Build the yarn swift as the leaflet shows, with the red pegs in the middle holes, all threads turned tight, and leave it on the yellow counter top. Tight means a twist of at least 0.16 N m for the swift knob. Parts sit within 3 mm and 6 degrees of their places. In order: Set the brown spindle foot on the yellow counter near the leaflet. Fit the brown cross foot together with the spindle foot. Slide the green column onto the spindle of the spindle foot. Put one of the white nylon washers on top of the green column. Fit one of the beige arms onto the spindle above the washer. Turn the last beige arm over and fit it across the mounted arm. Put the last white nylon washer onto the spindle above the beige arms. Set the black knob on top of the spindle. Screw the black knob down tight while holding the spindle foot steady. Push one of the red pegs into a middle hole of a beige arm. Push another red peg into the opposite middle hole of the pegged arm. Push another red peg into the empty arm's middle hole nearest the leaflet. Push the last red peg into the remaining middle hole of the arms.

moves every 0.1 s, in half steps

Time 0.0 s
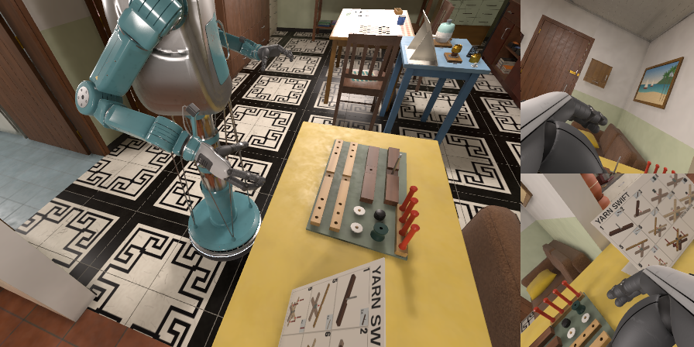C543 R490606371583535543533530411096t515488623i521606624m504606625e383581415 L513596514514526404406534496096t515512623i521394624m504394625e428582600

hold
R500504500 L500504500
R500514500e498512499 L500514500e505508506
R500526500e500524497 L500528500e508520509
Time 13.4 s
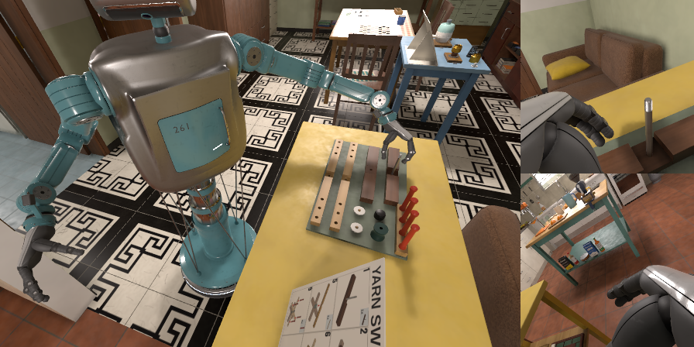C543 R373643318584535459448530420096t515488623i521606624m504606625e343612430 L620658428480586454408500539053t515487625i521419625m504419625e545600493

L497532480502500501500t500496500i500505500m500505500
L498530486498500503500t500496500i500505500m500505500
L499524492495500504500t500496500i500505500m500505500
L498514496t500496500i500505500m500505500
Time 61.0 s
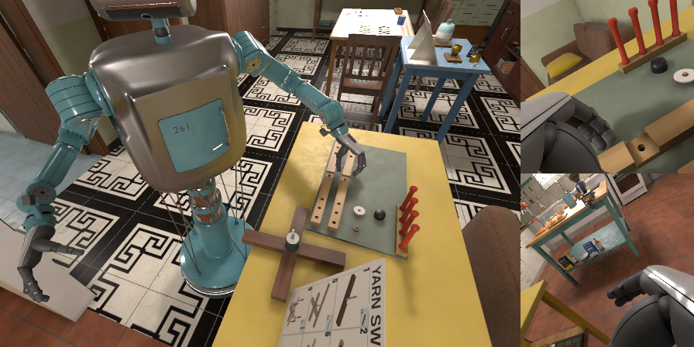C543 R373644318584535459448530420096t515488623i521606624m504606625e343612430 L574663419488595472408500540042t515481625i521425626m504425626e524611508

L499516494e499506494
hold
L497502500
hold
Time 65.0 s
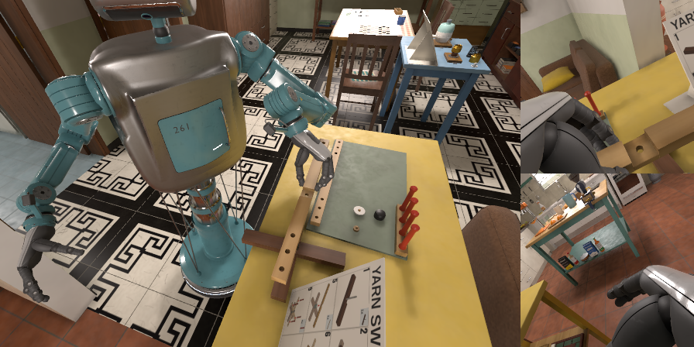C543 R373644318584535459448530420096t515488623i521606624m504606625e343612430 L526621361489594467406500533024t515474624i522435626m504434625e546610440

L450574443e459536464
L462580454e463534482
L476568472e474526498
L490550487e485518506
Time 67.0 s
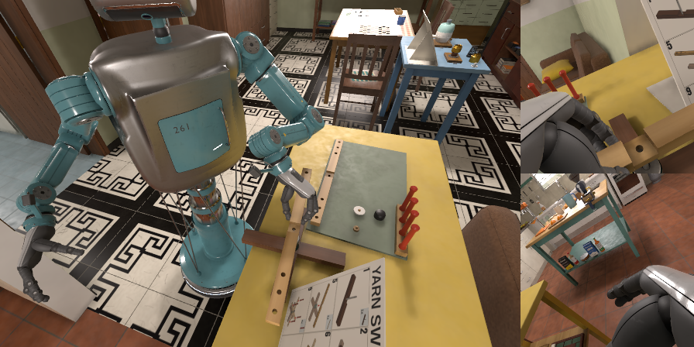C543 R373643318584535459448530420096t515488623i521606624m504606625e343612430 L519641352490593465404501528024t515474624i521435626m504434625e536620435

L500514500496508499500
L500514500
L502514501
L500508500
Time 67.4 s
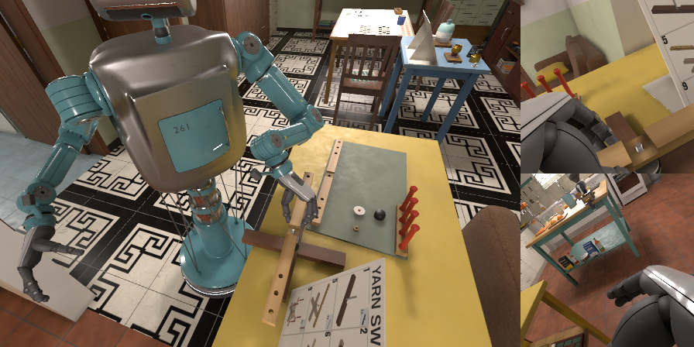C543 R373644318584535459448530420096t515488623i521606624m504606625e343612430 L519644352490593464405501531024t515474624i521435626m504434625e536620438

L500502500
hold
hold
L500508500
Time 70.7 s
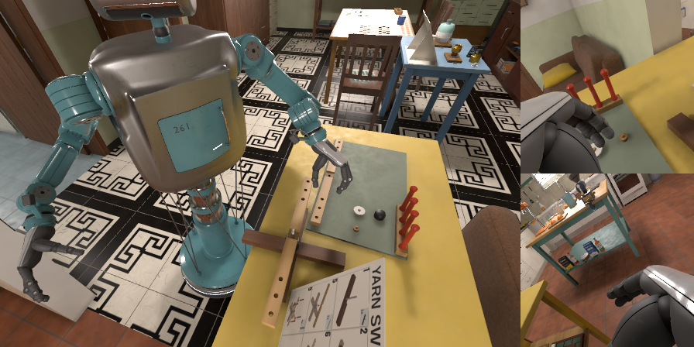C543 R373644318584535459449530420096t515488623i521606624m504606625e343612430 L546636378488593466406501535052t515487625i521420625m504420625e540619470

L555506594503502500500
L549514592506502499500
L538528589506502499500
L526542585503504500500e477438598
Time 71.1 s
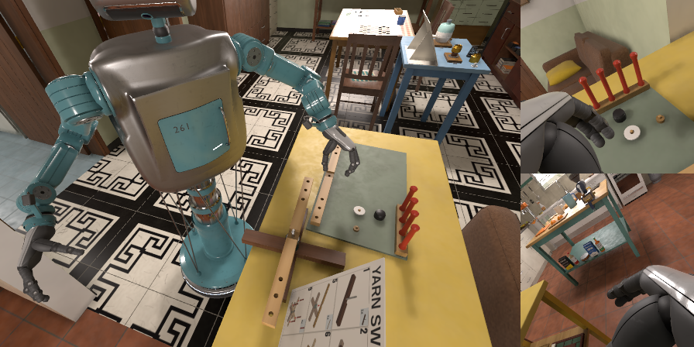C543 R373643318584535459449530420096t515488623i521606624m504606625e343612430 L556639398488594469407500536052t515487624i521420625m504420625e541605495

L513556580503504500500e450476583
L504566575504502498500
L498560559
L497544540503500500500
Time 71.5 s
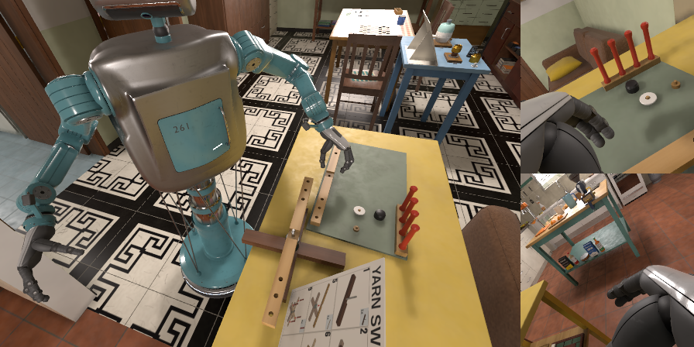C543 R373643318584535459449530420096t515488623i521606624m504606625e343612430 L558651413488595471408500538052t515487624i521420625m504420625e530602509

L498524519
hold
L499502502
hold
hold
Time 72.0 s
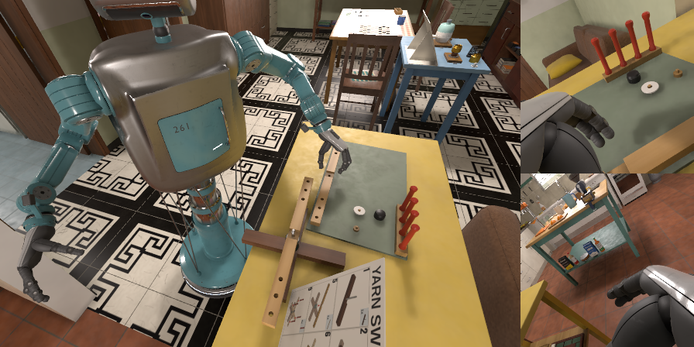C543 R373643318584535459448530420096t515488623i521606624m504606625e343612430 L557654415488595471408500539052t515487624i521420625m504420625e528602511

R516492495503496500500t500505501i500495501m500495500 L496512492t500495500i500505500m500505500
R537482488507492498500t500510501i500490501m500489500 L492524484
R563472480514488495500t500511501i500488501m500488500 L491534478t500495500i500505500m500505500
R580462473516486495500t500513500i500488500m500488500 L490536480t500496500i500505500m500505500
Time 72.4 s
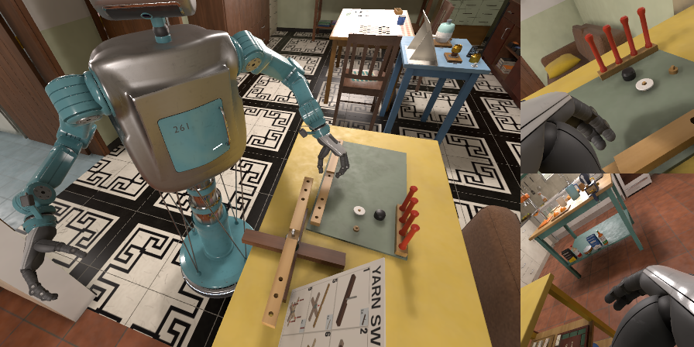C543 R381640316587535465453535419084t515497624i521596626m504597625e342615425 L556658413488595472408500539043t515482624i521425625m504425625e528606508

R590456470519484494500t500512500i500489500m500488500 L492532484496498502500t500496500i500505500m500504500
R593456470519482494500t500512500i500489500m500488500 L494526491495498504500t500496500i500505500m500505500
R596456469519480494500t500504500i500499500m500499500 L498516496496500502500t500496500i500505500m500504500
R594456468519480494500t500513500i500493500m500497500 Lt500496500i500505500m500504500
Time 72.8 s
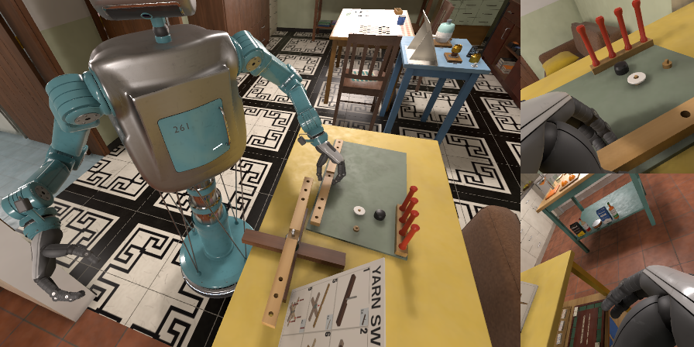C543 R400631310592535482465548420059t515510624i521584626m504584625e339622405 L555664410487594469407500538033t516478625i521430625m504430625e525611507

R594456468520482493500t500503500i500496500m500496500 L498500499501500498500t499495500i500505500m500505500
R596456469519482492500t500507500i500495500m500496500 L498500499503500500500t499495500i500499500
R596456469518482493500t501517497i500488498m500491498 L500500500503500500500t499500500m500502500
R596456469519482494500t500500499i500499500m500499500 Lt501489497i499508498m500502499
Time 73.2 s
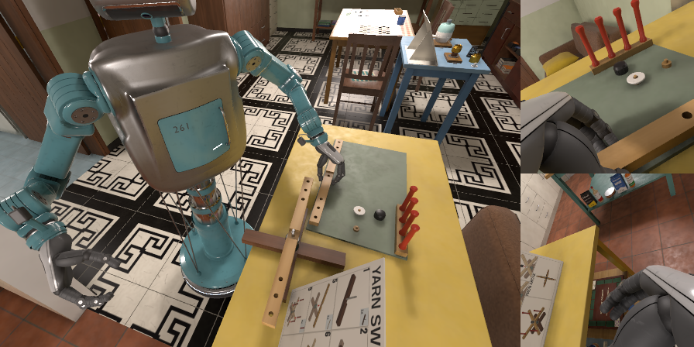C543 R421621304595532499479561423044t515520624i521577625m504580625e340624375 L555664410488595470407500538028t515476625i521432625m504433625e525611506

R596456469520482493500t500494500i500503500m500499500 Lt502478493i499516495m500506497
R596456469520482493500m500502501 L500500500503500500500t503470489i499520493m500509496
R596456469518482493500 L500490500
R597456468518482493500 L501478498i499519494m501510497e515486504
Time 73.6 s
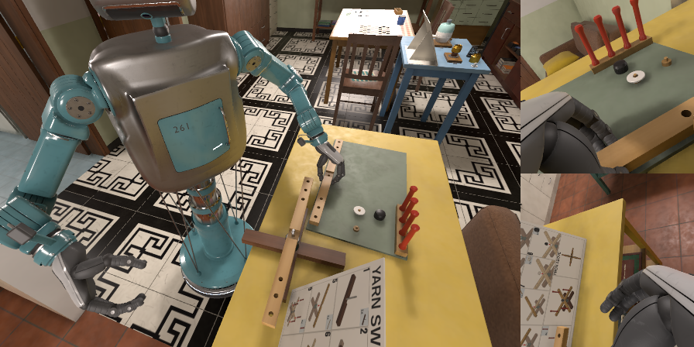C543 R441612298595526516491572431050t515514624i521580625m504580625e350619349 L555663410488595472407499538024t515473624i521434625m504433625e526611506

R597456468519482492500 L501458498
R592458471518482493500 L501448498
R559472484511488496500 L501460498
R524488495
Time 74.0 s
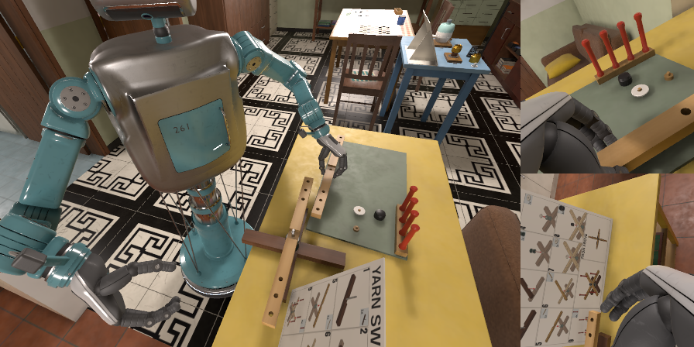C543 R458604292593520530502580440051t515514624i521580625m504580625e366614333 L555655410488595472407499538024t515473624i521434625m504433625e530607506

hold
hold
L500500500
R520492493504496498500 L504478495
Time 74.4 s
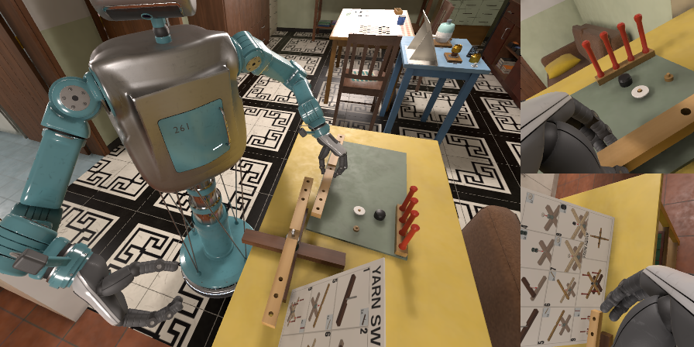C543 R459604292593520530502580440051t515514624i521580625m504580625e367615333 L555654410488595472407499538024t515473624i521434625m504433625e530607506

R559476482512488494500 L507436488499500502500
R590468480515486494500 L512406477496498505500e548460483
R602476494512488497500 L514394471498498506500
R588488509508492499500 L516390469498498506500
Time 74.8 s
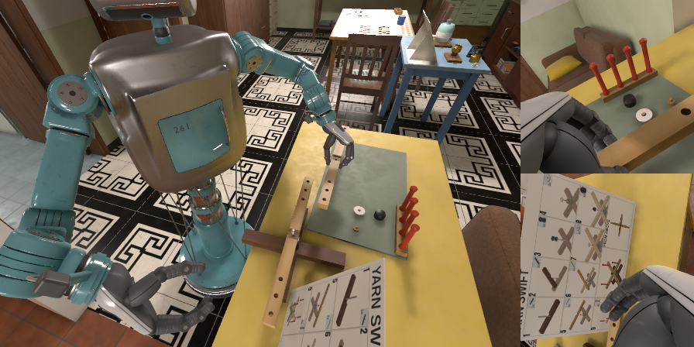C543 R475599290591514540510585448051t515514624i521580625m504580625e383610326 L557638405486594470407498537024t515473624i521434625m504433625e538600503

R562496517 L516390469498500506500
R535500514 L514392468497500508500
R514502505 L516394469497498508500
L516394469498498506500e540470447
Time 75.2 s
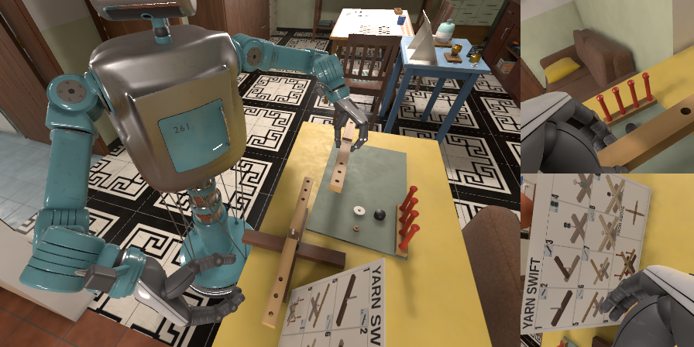C543 R484598292590513541511586449051t515514624i521580625m504580625e390610325 L560615399481593468407493536024t515473624i521434625m504433625e549589494

L516394469496498505500e535490434
L517394468496498505500
L517392468496498505500
L515388466495500506500e531468416
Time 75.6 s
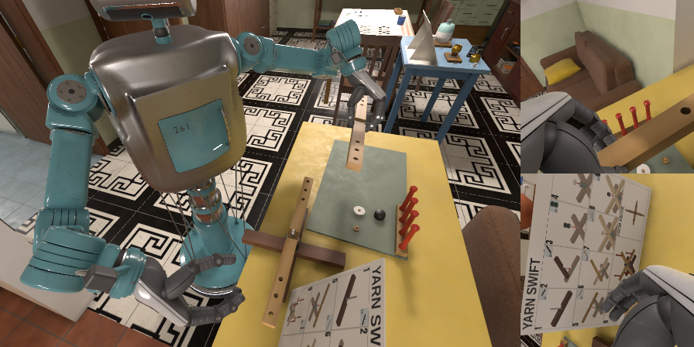C543 R484598292590513541511586449051t515514624i521580625m504580625e390610325 L563593392478591466407490535024t515473624i521434625m504433625e556587478

L514388465497500508500e528444426
L511392458496498509500i500520493m500511495e523430432
L505402444491496516500e516430432
L496420429488494523500e509438432
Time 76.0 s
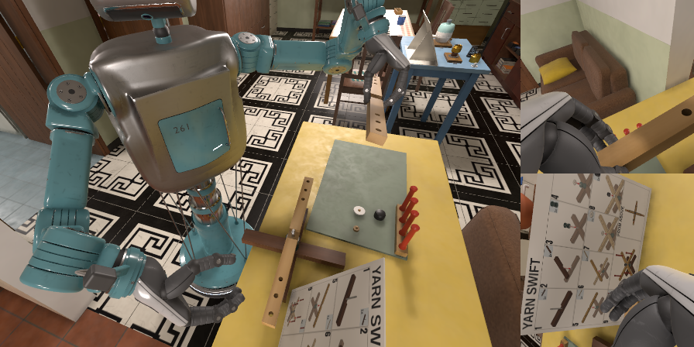C543 R484598292590513541511586449051t515514624i521580625m504580625e390610325 L565571383470588463408483534024t515473624i522434625m504433625e561574463

L486446419486490529500e502454437
L478470416484490531500e498478443
L474488415483490532500
L471500416484490535500
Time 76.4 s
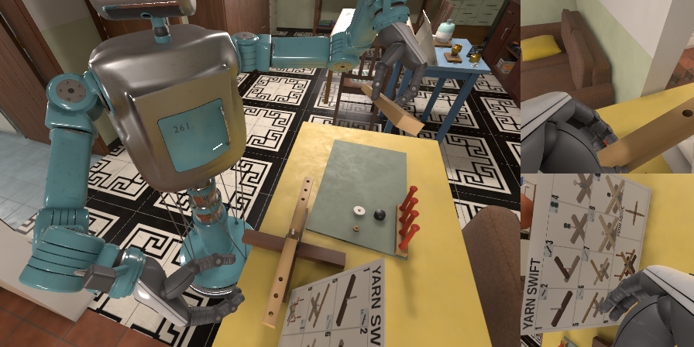C543 R484598292590513541511585449051t515514624i521580625m504580625e390610326 L560563365454575453412465531024t515473624i522434625m504433625e561568449

L471504416484490535500
L470504417484492535500
L470504417484492535500
L468504416484490535500
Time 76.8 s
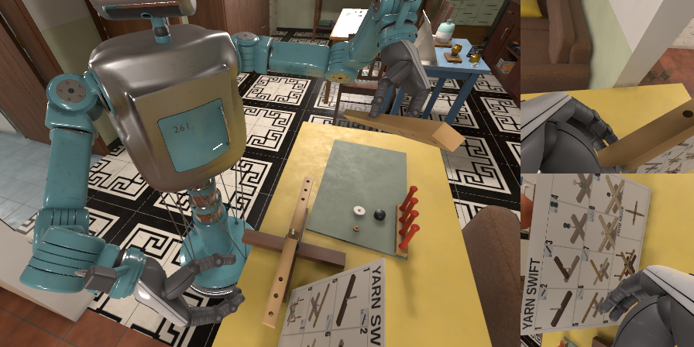C543 R484598292590513541511586449051t515514624i521580625m504580625e390610326 L553563347440555442422446531024t515473624i522434625m504433625e558572437

L468504416485490534500t504473490
L468504416486490535500
L468506416485490536500
L468506416484490535500
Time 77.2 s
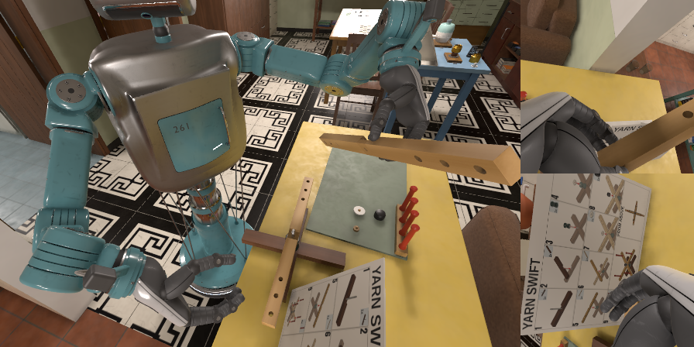C543 R484598292590513541511586449051t515514624i521580625m504580625e390610326 L546563328433531433436430532024t515473624i522434625m504433625e553577426

L468504416485490534500
L467504418485490534500
L465504416484492535500
L465508416485492536500e463514452
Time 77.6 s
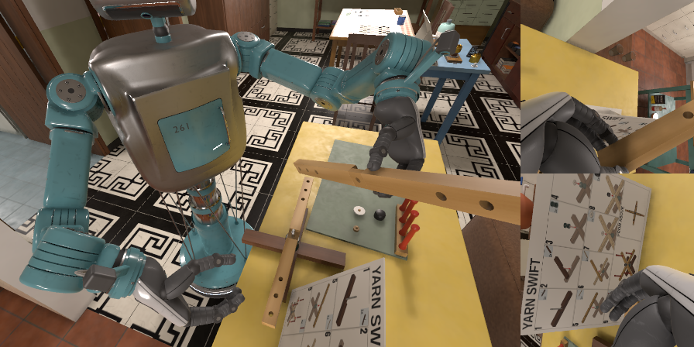C543 R484598292590513541511586449051t515514624i521580625m504580625e390610326 L538563310432506427453420537024t515473624i522434625m504433625e545581414

L463512420485490536500
L456522425485490534500
L445540434485490534500
L435558446486490532500t505472490
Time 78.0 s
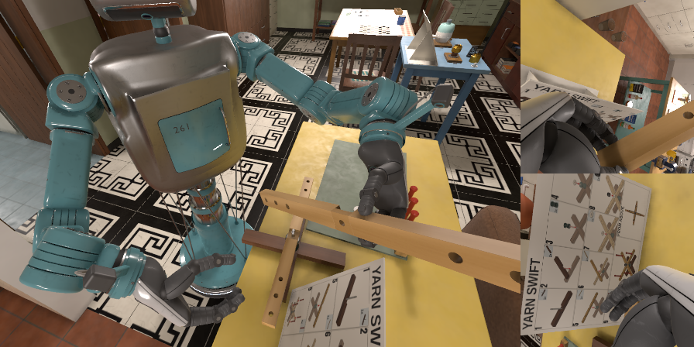C543 R484598292590513541511586449051t515514624i521580625m504580625e390610325 L529567294439481423472414544024t515473624i522434625m504433625e536587406

L431576468490492527500
L430586487492494521500
L431590498491496518500
L439582502494496515500
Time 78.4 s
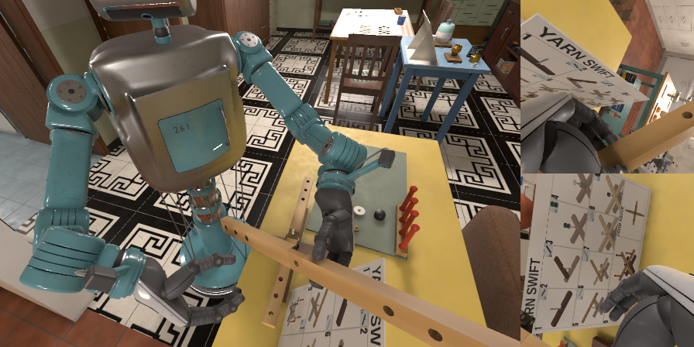C543 R484598292590513541511586449051t515514624i521580625m504580625e390610325 L515584289447465422485414549024t516473624i522434625m504434625e527604407

L452562501496498512500
L469538502
L486518502499500502500
Le503500502
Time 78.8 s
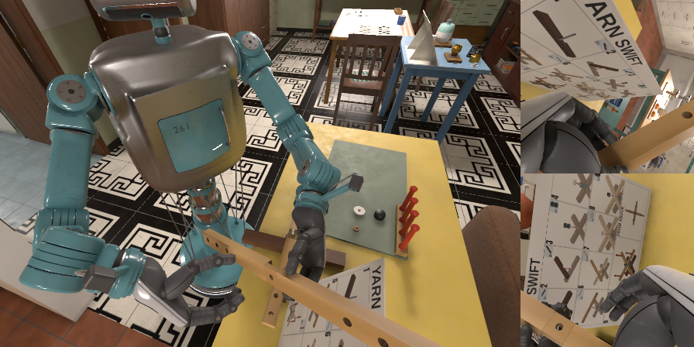C543 R484598292590513541511586449051t515514624i521580625m504580625e390610325 L508594290450461423489414551024t516473624i522434625m504434625e522612409

hold
hold
R514502508498502499500t500503500i500498500m500498500
R526504515497504498500t500506500i500495500m500495500
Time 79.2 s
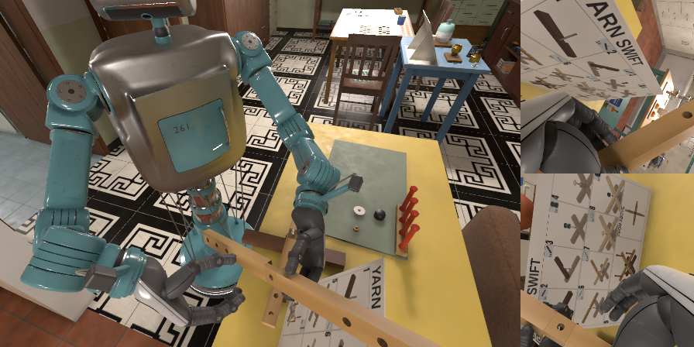C543 R485598293591513540511585449050t515514624i521580625m504579625e391610326 L508594290450461423489414550024t516473624i522434625m504434625e522611409

R537506520497504498500m500495500
R542506521t500504500i500495500m500495500
R535506516t500504500i500495500m500495500
R527502510499500502500i500495500m500495500
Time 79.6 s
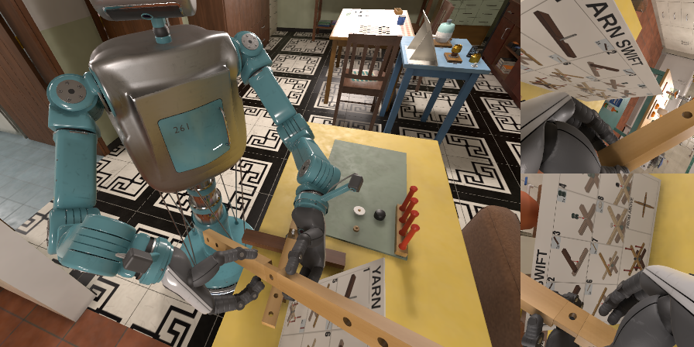C543 R493600297591512539511584448038t515520624i521573625m504573625e395612327 L508594290450461423489414550024t516473624i522434625m504434625e522611409

R515500506t500503500i500495500m500495500
R505500504500500500500t500504500i500495500m500495500
R500502500501502498500i500495500m500495500
Rt500504500i500495500m500495500
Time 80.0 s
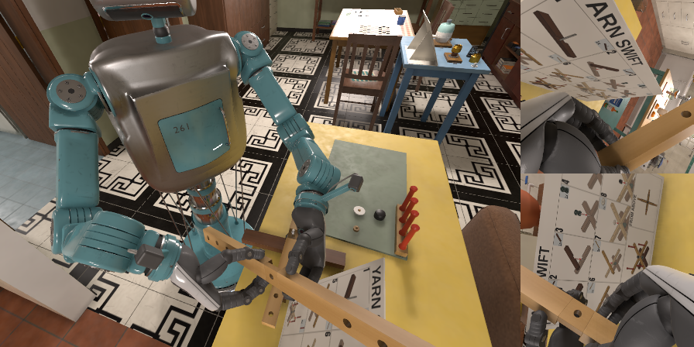C543 R495600297592512538510584447028t516524624i521568625m504567625e397612327 L508594290450461423489414551024t517473624i522434625m504434625e522611409

Rt500499500i500495500m500499500
R499498502t500510498i500494499m500497499
Rt502522494i499488496m500494497
Rt503531489i499482493m500491496
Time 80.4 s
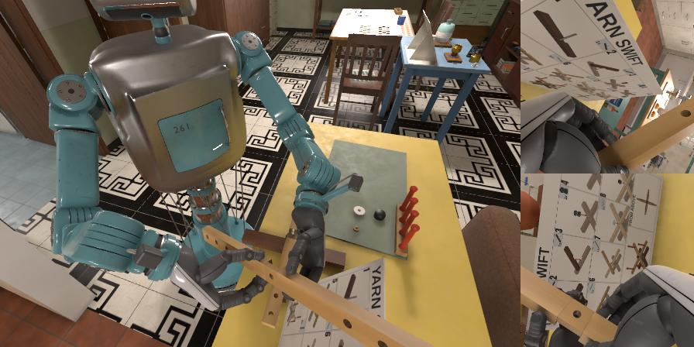C543 R495600297592512538510584447024t516526624i521565626m504566625e397612327 L508594290450461423489414550024t517473624i522434625m504434624e522611409

R500500500t502529490
Rt502529490i500480493m500489496 Lt501486496i499510497m500505498
L501500498t500501500i500501500m500501500
Rm501489496 L500500500i500499500m500499500
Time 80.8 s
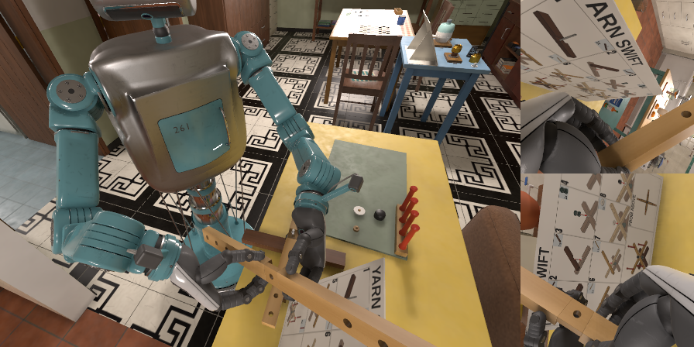C543 R495600297592512538510584447024t515526624i522565625m504565625e397612327 L508594290450461423489414550027t516475624i522434625m504434625e522611409

L500500503t500501500i500498500m500498500
L508506513t501501500i500498500m500497500
L518514526t500502500i500497500m500497500
L529514544500502497500t500508500i500492500m500492500
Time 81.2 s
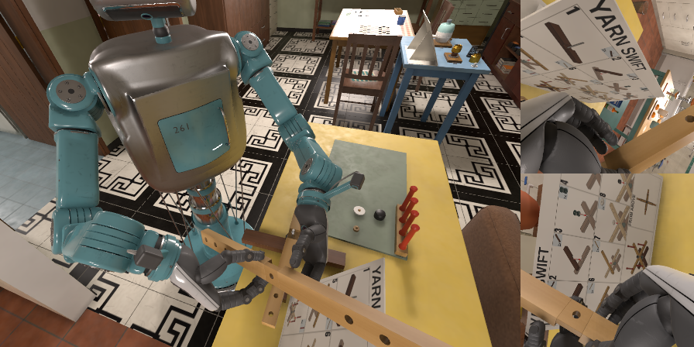C543 R495600297592512538510585448024t515526624i522565625m505565625e397612327 L510595294450461422489414550032t517477624i522430626m504430625e524613412

L542504561500504490500t499512500i500487500m500487500e551508556
R496498505496500502500 L545482564500510483500i499489500m500490500e563486552
R488496509492500507500 L542450554502514474500t499506500
R492494521486500515500 L535436544504518468500
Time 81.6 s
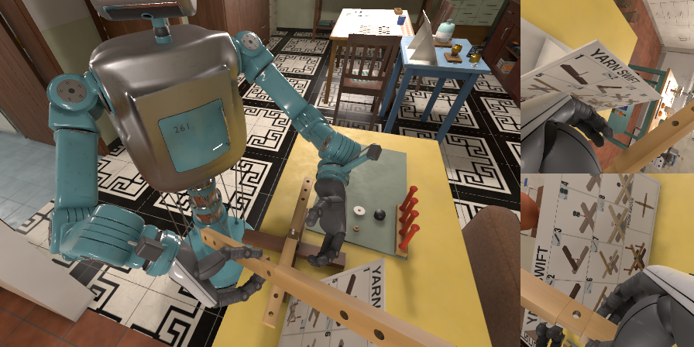C543 R493600299591517537507583444024t515526624i522565625m505565625e396611327 L519589306440470426480416551054t516488624i521418626m504419625e535611421

R504492538479498522500 L534440538502518467500
R514494551474498525500t503529489i498481493 L535454536502520467500
R518494556472498527500 L536466539502520467500
R518494556473498530500 L533474540502518467500
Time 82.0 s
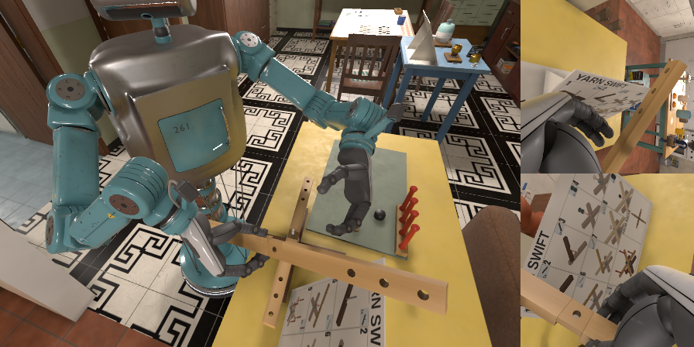C543 R496599309585541533493571430023t516526624i522565625m505565625e399607325 L526581314425488435467422553055t515488624i521418626m504419625e544601424

R518492556473498530500 L534480538502518467500
R520494557474498528500 L534484538502518467500
R520494557474498528500e554460495 L534488538502518467500
R520496557474498528500e550446490 L531492538504518465500
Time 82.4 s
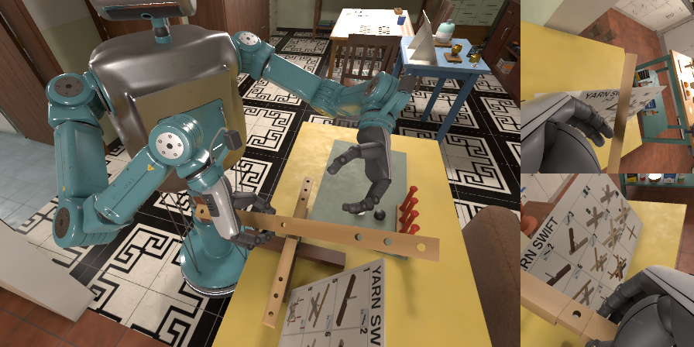C543 R500599321574564523480553418023t516526624i522565625m505565625e410600323 L533579323417509446456431557055t515488624i521418626m504419625e549593427

R520502557474496528500e547436490 L531494538504518465500
R518514556474496528500e546434495 L531494538502518467500
R518526556474498528500e550438503 L532494537502518467500
R519544554475498526500e553446510 L532496537504518465500
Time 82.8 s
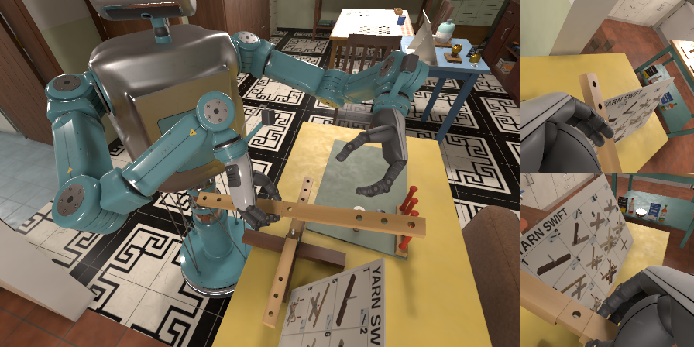C543 R503604332558581510473531409023t516526624i522565625m505565625e420587322 L539579331415531457447442562055t515488624i521418626m504419625e553587429

R519564552477498528500e554466521 L531494538504518465500
R517584548478498526500e553498532 L530496537502518467500
R515596546479498522500e548522539 L530496537502518467500
R513602542481498518500e543536542 L528496539502518467500
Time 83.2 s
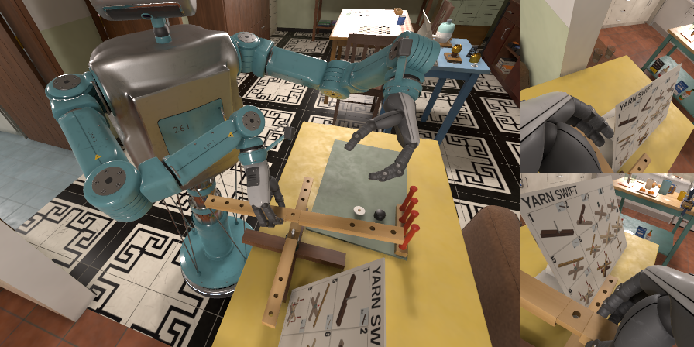C543 R506623342543590497470511405023t516526624i522565625m505565625e432585329 L546579340421553469443455568055t515488624i521418626m504419625e555581432

R512602537484500518500t504529490e541538546 L528494539502518467500
R510588530488500513500 L528496539504518465500
R506566519492498507500 L528496539504518465500
R501540508498498503500 L527496538504518465500
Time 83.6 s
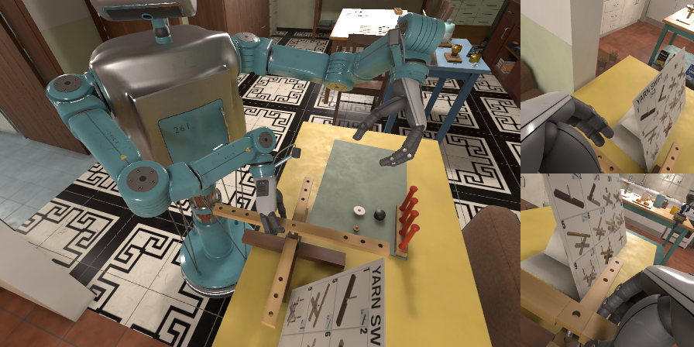C543 R508640347535593490470500404023t516526624i522565625m505565625e438592337 L553578349433572480443468575055t515488624i521418626m504419625e557577436

L527496538502518467500
R500502500500500500500 L528500539502518467500
L528506539502518467500
L526514539502518467500
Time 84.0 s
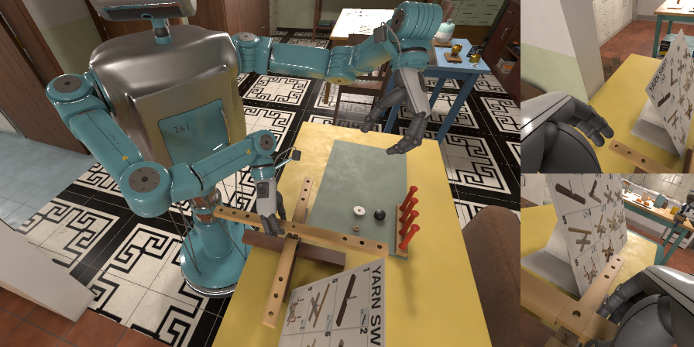C543 R508641347534593490471500404023t516526624i522565625m505565625e438593337 L559580357451586489447480582055t515488624i521418626m504419625e559575441

L527522538502518467500
L525538536504518468500
L525560536504516468500
L520580533503514472500
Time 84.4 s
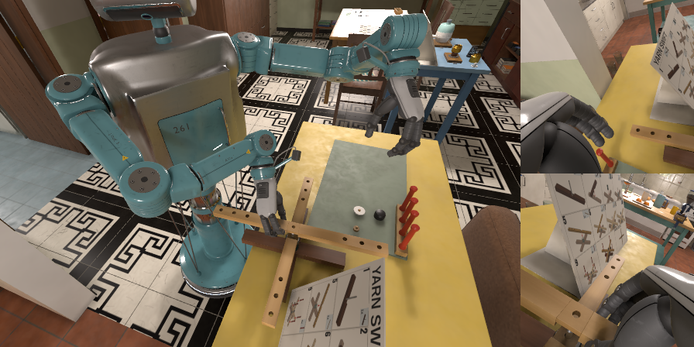C543 R508641347534593490471500404023t516526624i522565625m505565625e438593337 L566590365472596496454491588055t515488624i521418626m504419625e560577450

L516596525503512480500
L511606518501510486500e496532549
L511610516500508487500
L511610516500506487500
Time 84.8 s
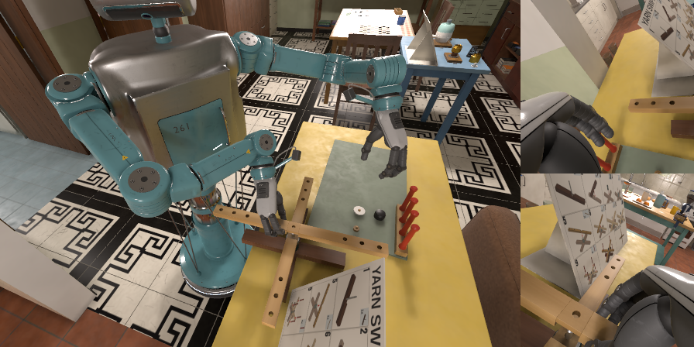C543 R508641347534593490471500404023t516526624i522565625m505565625e438593337 L569613369483599498459495591055t515488624i521418626m504419625e559584460

L511610516502506487500
L509610514502506487500
L509610514500506487500
L510608517500506487500
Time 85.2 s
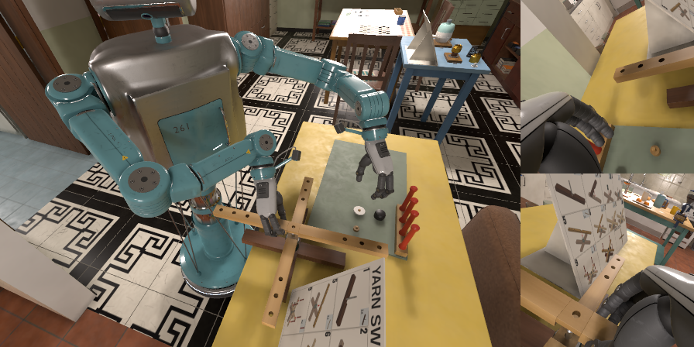C543 R508641347534593490471500404023t516526624i522565625m505565625e438593337 L571636372492600499463498593055t515488624i521418626m504419625e557592467

L510606517502506487500
L508590513501506488500
L506568509500504493500
L504540505499502494500
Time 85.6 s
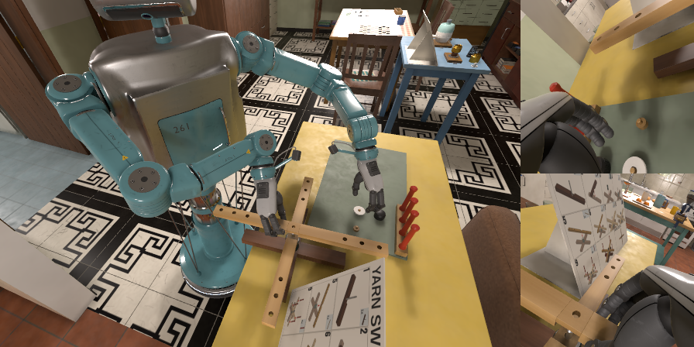C543 R508641347534593490471500404023t516526624i522565625m505565625e438593337 L573653375499600500467500594055t515488624i521418626m504419625e555597469

hold
L500502500
hold
hold
R500502503499502504500
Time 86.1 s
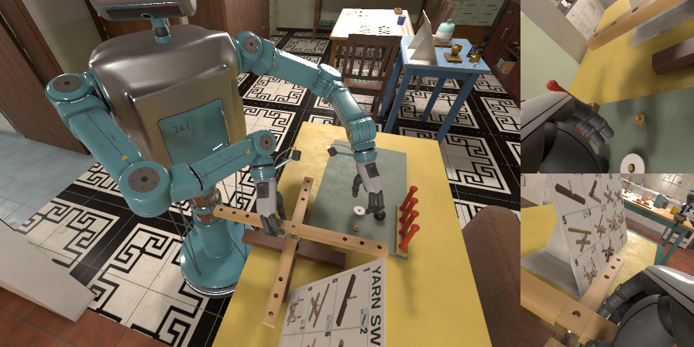C543 R508641347534593490470500404023t516526624i522565625m505565625e438593337 L573654375500600500467500594055t515488624i521418626m504419625e554598469

R502504504498502509500
R502504504
R500502503500500503500
hold
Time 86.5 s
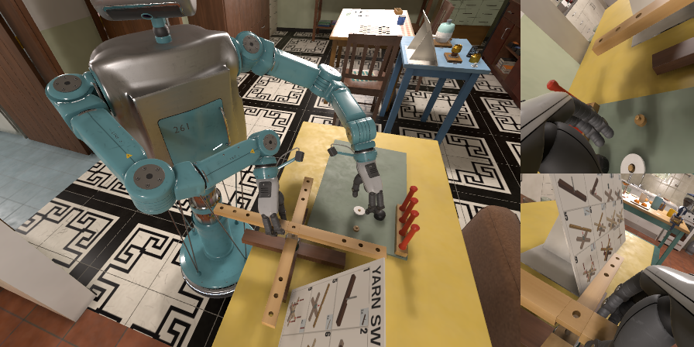C543 R508642347530595489470499405023t516526624i522565625m505565625e440593339 L573654375500600500467500594055t515488624i521418626m504419625e554598469

hold
R500498500
hold
hold
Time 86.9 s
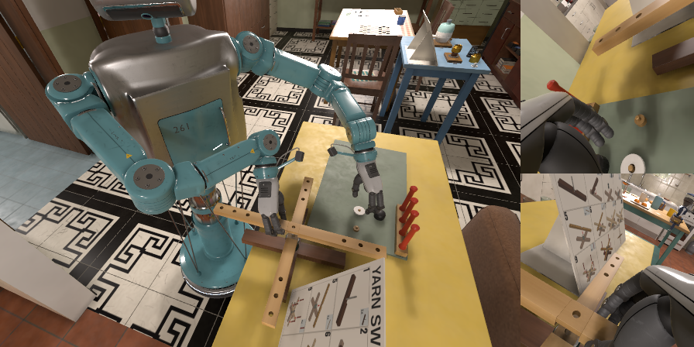C543 R508642347530595489470499405023t516526624i522565625m505565625e440593339 L573654375500600500467500594055t515488624i521418626m504419625e554598469

R501498498
hold
R500498500
hold
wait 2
